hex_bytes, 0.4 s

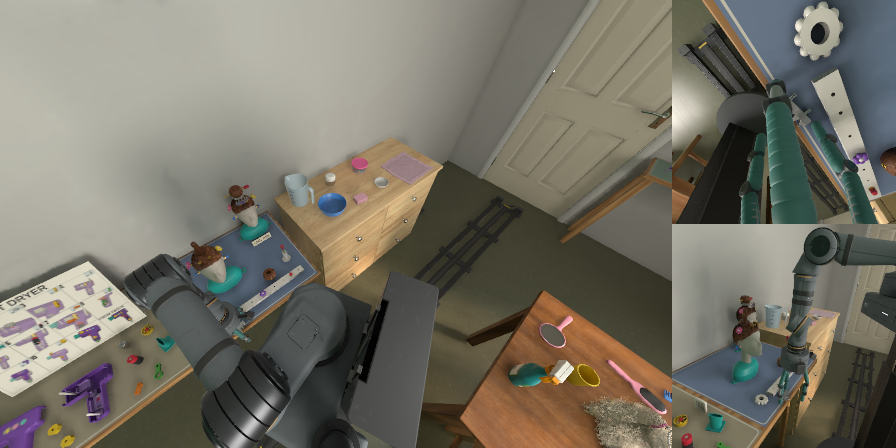R -381 963 212, 1 100 1, -78 1 63, 86. Base. Camera 979, 0 79 61, 100 0 0

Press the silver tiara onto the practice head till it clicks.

8008008008008008007F1800800800
